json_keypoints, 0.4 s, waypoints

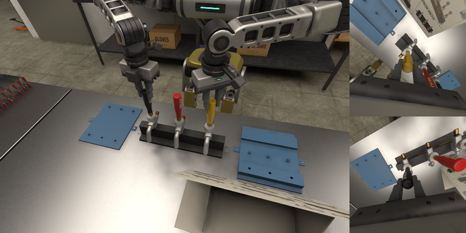R 497 -96 1085, 1 0 -100, 6 100 0, 26. L 470 123 1086, 0 0 -100, 66 -75 0, 26. Base. Camera 896 223 1498, -60 -33 -73, -40 91 -8
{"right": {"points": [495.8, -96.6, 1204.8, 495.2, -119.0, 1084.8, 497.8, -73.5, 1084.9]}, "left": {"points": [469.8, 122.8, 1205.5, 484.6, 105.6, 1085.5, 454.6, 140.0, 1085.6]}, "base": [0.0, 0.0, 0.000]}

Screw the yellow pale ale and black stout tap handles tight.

{"right": {"points": [494.6, -96.7, 1202.8, 488.2, -104.0, 1082.8, 501.7, -89.2, 1082.8]}, "left": {"points": [469.1, 122.6, 1203.7, 469.3, 112.6, 1083.7, 468.6, 132.6, 1083.7]}}
